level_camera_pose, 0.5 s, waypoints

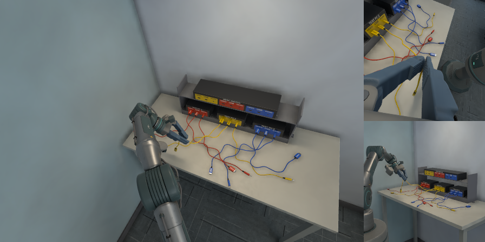R -84 771 512, 71 68 -16, -29 7 -95, 2. Base. Camera 945, -10 77 63, 99 13 0
R479693378571568484471507405002 B500500500

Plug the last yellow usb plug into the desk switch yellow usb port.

R477702380557576467449502414000
